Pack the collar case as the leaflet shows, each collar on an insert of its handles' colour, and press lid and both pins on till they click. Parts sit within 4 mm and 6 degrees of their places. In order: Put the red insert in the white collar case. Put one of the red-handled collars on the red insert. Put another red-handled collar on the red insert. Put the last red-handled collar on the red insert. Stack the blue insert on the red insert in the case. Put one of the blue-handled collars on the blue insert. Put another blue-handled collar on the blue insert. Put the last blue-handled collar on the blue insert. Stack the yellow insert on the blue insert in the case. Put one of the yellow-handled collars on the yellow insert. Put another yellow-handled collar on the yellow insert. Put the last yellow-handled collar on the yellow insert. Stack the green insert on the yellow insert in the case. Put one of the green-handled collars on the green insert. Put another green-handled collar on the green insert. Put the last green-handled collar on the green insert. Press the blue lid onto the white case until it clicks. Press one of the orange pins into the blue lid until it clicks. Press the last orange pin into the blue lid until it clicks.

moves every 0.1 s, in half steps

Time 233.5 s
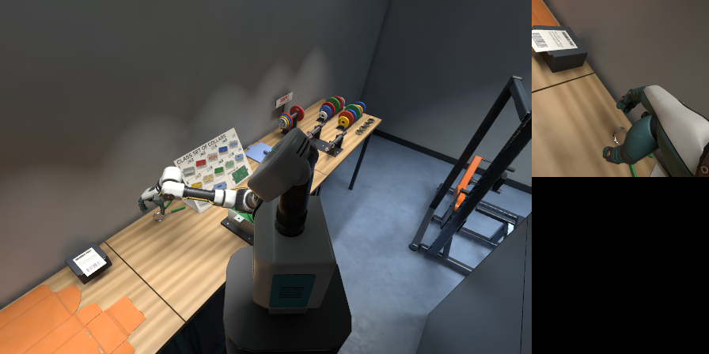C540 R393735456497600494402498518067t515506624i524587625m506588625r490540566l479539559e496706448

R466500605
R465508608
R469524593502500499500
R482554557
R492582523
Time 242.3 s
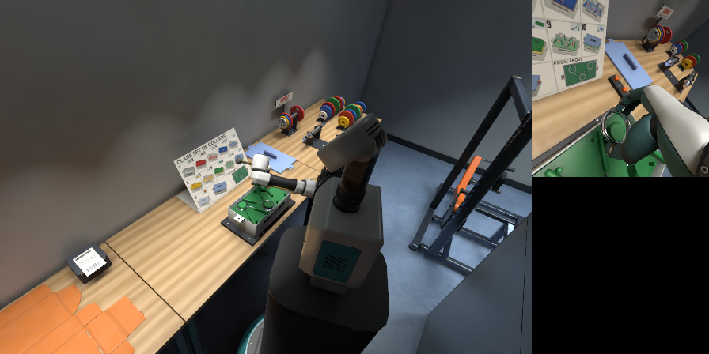C540 R505735515495600503516498599052t514513624i524581625m506581626r490543556l478542551e581707469

B491494487
hold
hold
R496498498t503530494
hold
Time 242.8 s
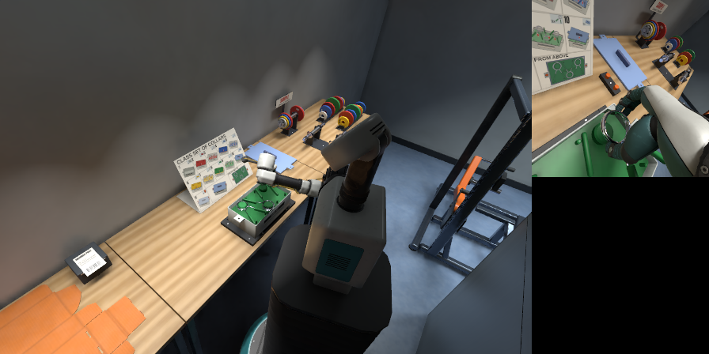C540 R512735518496600503519498598052t514513624i524581625m506581626r490543556l478542551e585707469

hold
hold
hold
hold
hold
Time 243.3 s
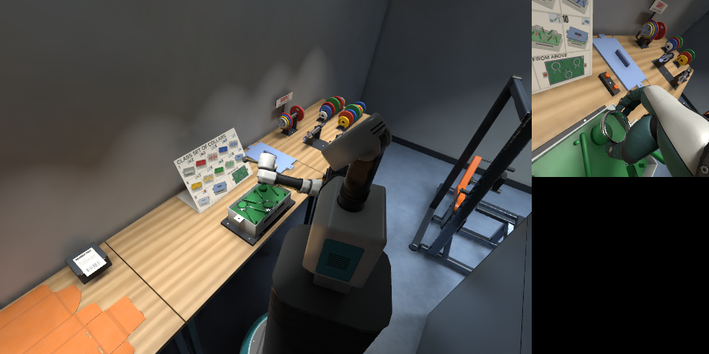C540 R513735518496600503519498598052t514513624i524581625m506581626r490543556l478542551e586707469

R497506497500502500500
R499518496t504531493m499483495
R500534494500504500500
R502542496
R500542497
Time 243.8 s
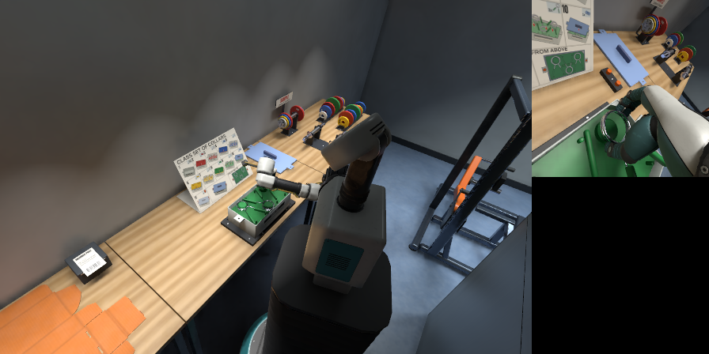C540 R513742518495600503521498598052t516513624i524581625m505580625r490543556l478542551e585711465

R499536499
R499530499
R499524499
R500518497
R500512497t501531493m501485496
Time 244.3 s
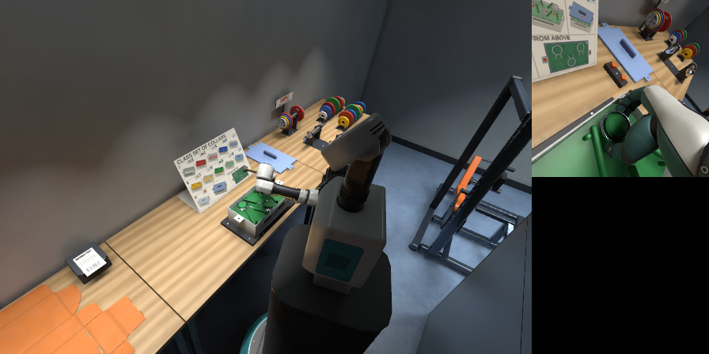C540 R513750518496600503521498598052t516513624i524581625m505579625r490543556l478542551e584714460

hold
hold
R497500497499500501500
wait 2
R500500497t500516498i499491499m500492499
R500502497500498500500t501500500i500500501m500499500
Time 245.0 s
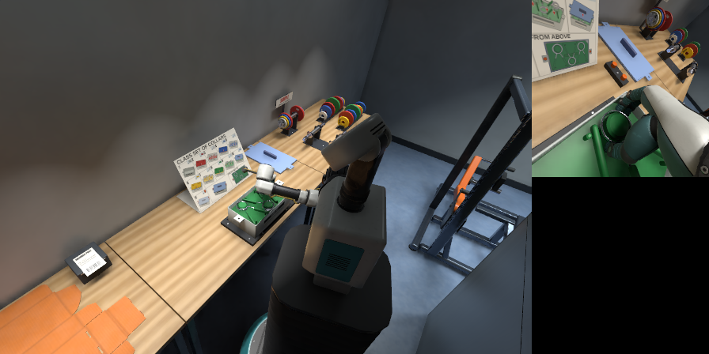C540 R513750518495600502521499598052t516513624i524581625m505580624r490543556l478542551e584714460

Rt500498500i500502500m500502500
R501502499500496500500t500496500i500504500m500504500
Rt499494500i500506499m500507500r500499502l500499501
R500496500m501506501r500500504l501498505
R499488499500498500500t499496500i500501500m501502501r500499504l500499503
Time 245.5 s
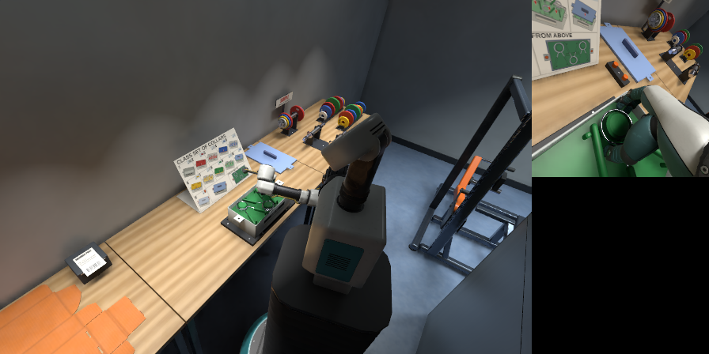C540 R513751518495600502519499598066t516506624i524587625m505587625r490542558l478541553e585714461

R499476499t499500500r500497504l501498504
R499454499500500500500r500498504l501498503
R501436504500504500500t500507500i500494500m500494500r500499506l501499504
R505432523500514500500t500513500i500488500m500488500r500500504l500500503
R508442547500526497500t500507500i500493500m500492500
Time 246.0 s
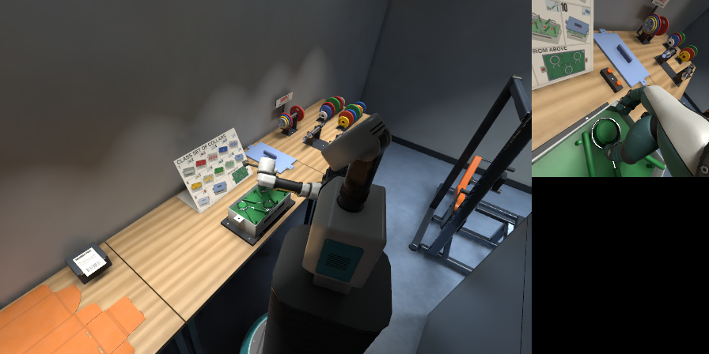C540 R514740520495600503522499597055t515511624i524581625m506581626r490540565l479539559e586708468

R512464576499542496500t500508500m500497499r500500499
R517484596499554496500t500502500i500497500m500497500r500500501
R518494603500560494500t500503500
R517498598500558494500t500505500i500496500m500497500r500500501
R513498577500546494500t500502500i500499500m500499500
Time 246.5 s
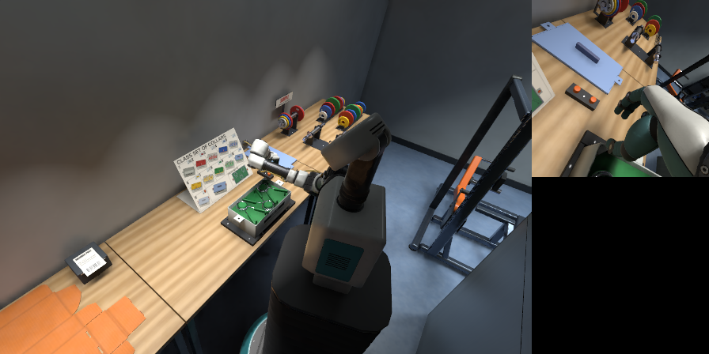C540 R518736543500600502563498578041t515519624i524574625m506574626r490540566l478539560e567703475

R512498554500532494500
R506498527500518497500
R502496509
hold
hold
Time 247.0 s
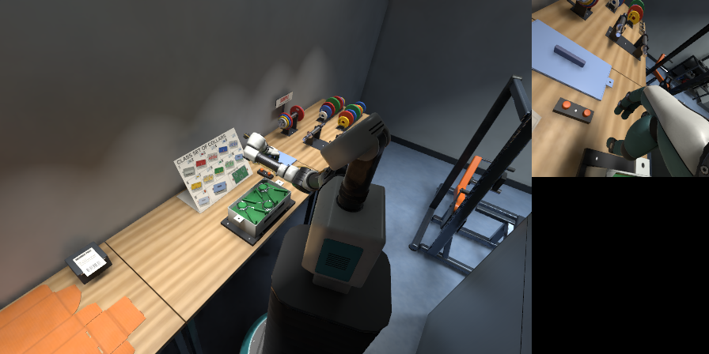C540 R520736551502600501574497567039t515520624i524574625m506574625r490540566l478539560e557700476

hold
hold
hold
R502496496
hold
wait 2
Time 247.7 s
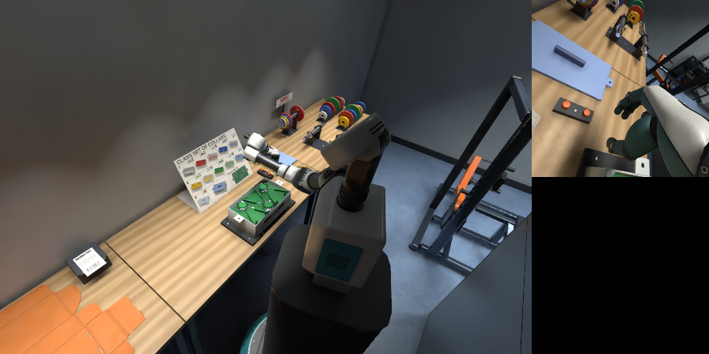C540 R520736551502600502574497567039t515520624i524574625m506574625r490540566l478539560e558700476

R490496480501488501500t500510500i500495500m500495500
R475496458501472501500
R456496431500454503500t500504500i500495500m500495500
R443496414498440504500t500503500i500495500m500495500
R438496405497434506500t500499500i500499500m500499500
